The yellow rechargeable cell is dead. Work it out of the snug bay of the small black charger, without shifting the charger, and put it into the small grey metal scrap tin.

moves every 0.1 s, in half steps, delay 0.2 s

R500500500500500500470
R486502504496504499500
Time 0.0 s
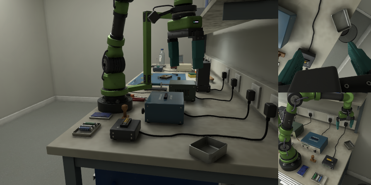C514 R533512393508600500545497411094e485446456

R465506512490512497500
R439514521485518493500
R418524527481524492500
R406532532481528492500
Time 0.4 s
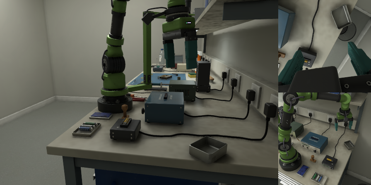C514 R526514395510599493538489408080e479443464

R405538536483530493500
R407546536487530494500
R412552535493528496500
R416562535497530497500
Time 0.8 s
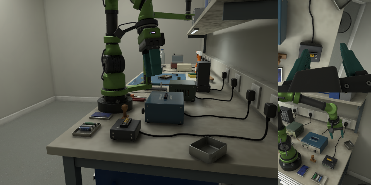C514 R508521401513597479519477405064e470440478

R423574533499530497500
R439578527503530499500
R457574518506528500500
R476562509508522502500
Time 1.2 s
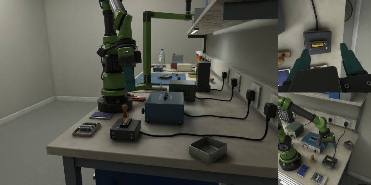C514 R489537409510596474494474404064e464440487

R489544503506514502500
R496526501504508501500
hold
hold
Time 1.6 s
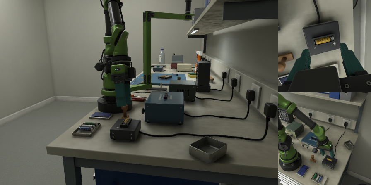C514 R486547410506597477483478404064e467440481

R503500499
R504510495506500502500
R505522491511500505500
R507530492515500507500
